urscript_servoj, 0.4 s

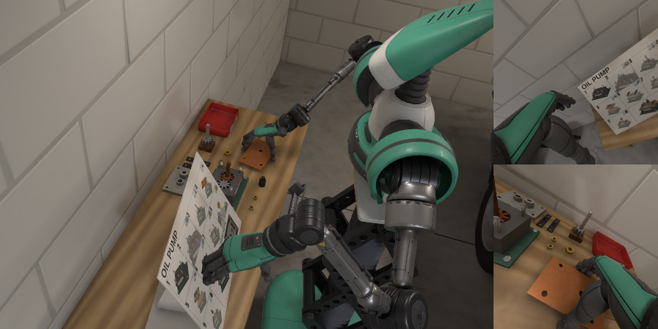R joints -7 77 -36 128 6 -53 95, 347 -290 18, 6 12 -99, 94 -33 2, 96, tips 15 -12 123, 22 105 124, 4 106 125, -13 107 122, -28 104 102. L joints 2 57 41 118 66 -101 4, 373 465 342, 0 0 -100, -100 0 0, 96, tips 15 12 123, 21 -106 124, 4 -106 125, -13 -107 122, -28 -104 102. Torso joints 369. Base. Camera 390 1023 1132, 0 -74 -67, -99 -9 11
servoj([-0.1198, 1.3483, -0.6360, 2.2316, 0.1132, -0.9219, 1.6583]) # right
rq_move(0) # right
set_thumb([0.015, -0.012, 0.123]) # right
set_index([0.022, 0.105, 0.124]) # right
set_middle([0.004, 0.106, 0.125]) # right
set_ring([-0.013, 0.107, 0.122]) # right
set_little([-0.028, 0.104, 0.102]) # right
servoj([0.0306, 0.9890, 0.7168, 2.0534, 1.1560, -1.7674, 0.0686]) # left
rq_move(0) # left
set_thumb([0.015, 0.012, 0.123]) # left
set_index([0.021, -0.106, 0.124]) # left
set_middle([0.004, -0.106, 0.125]) # left
set_ring([-0.013, -0.107, 0.122]) # left
set_little([-0.028, -0.104, 0.102]) # left
set_torso([0.369])
set_base([0.000, 0.000, 0.0000])

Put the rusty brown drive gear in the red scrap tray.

servoj([-0.1150, 1.4218, -0.6057, 2.2947, 0.1705, -0.9410, 1.6766]) # right
set_index([0.021, 0.106, 0.124]) # right
set_middle([0.004, 0.107, 0.125]) # right
set_ring([-0.012, 0.107, 0.122]) # right
